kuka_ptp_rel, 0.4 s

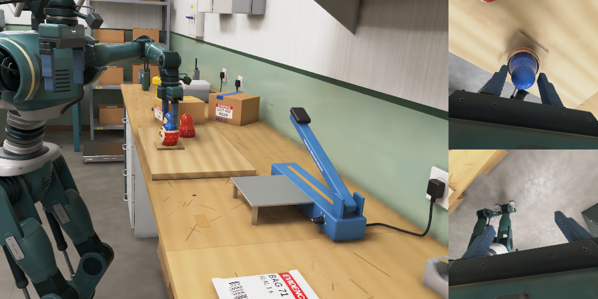R joints 7 120 19 113 -52 100 -151, 313 -365 1222, 0 0 -100, 0 -100 0, 110. L joints 106 68 -106 126 -86 86 -78, 363 271 1011, 1 0 -100, 71 -71 0, 55. Torso joints 429. Base. Camera 813 -1259 1373, -15 95 -28, 98 17 5

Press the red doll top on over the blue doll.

L: PTP_REL {A1 3.34, A2 0.49, A3 3.33, A4 -0.93, A5 4.64, A6 4.78, A7 -1.15}
L: GRIP(75.4)
